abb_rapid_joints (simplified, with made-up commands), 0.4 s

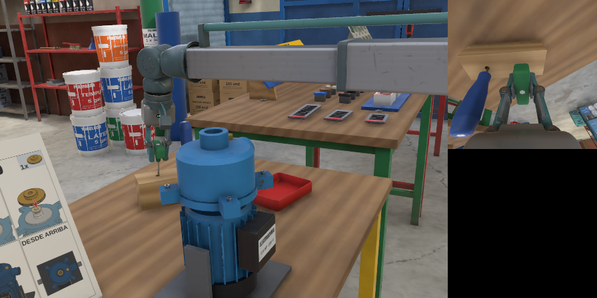R joints 3 89 293 297 -2 -80 37, 1137 -68 127, 17 -5 -99, 63 77 7, 21. Torso joints 613. Base. Camera 490 680 451, 50 -81 -31, -86 -51 -5
MoveAbsJ [3.1,89.4,293.2,297.0,-2.2,-79.7,36.5], v10, fine, tool0;
g_MoveTo 21.2;
Set_torso [612.7];
Set_base [0.0,0.0,0.0];

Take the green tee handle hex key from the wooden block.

MoveAbsJ [3.1,90.5,293.1,296.8,-1.0,-82.3,36.1], v50, fine, tool0;
g_MoveTo 20.5;
Set_base [0.0,-0.1,0.0];
